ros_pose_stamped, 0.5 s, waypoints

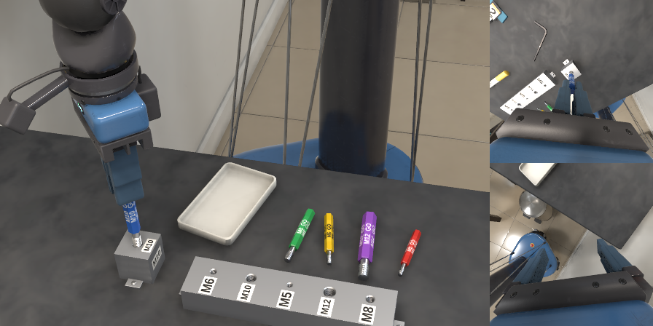R 518 93 1046, 14 22 -96, 96 -27 8, 94. L 677 377 977, 0 0 -100, -25 -97 0, 11. Camera 938 900 1470, -48 -60 -64, -75 66 -5
right_pose: {position: {x: 0.5182, y: 0.0935, z: 1.0462}, orientation: {x: -0.786, y: -0.604, z: -0.126, w: 0.045}}
right_gripper: {position: 0.0940}
left_pose: {position: {x: 0.6772, y: 0.3772, z: 0.9772}, orientation: {x: 0.992, y: -0.126, z: -0.002, w: 0.001}}
left_gripper: {position: 0.0110}

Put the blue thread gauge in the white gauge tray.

right_pose: {position: {x: 0.5182, y: 0.0934, z: 1.0461}, orientation: {x: -0.786, y: -0.604, z: -0.126, w: 0.045}}
left_pose: {position: {x: 0.6419, y: 0.3757, z: 1.0041}, orientation: {x: 0.992, y: -0.079, z: 0.102, w: -0.007}}
left_gripper: {position: 0.0000}
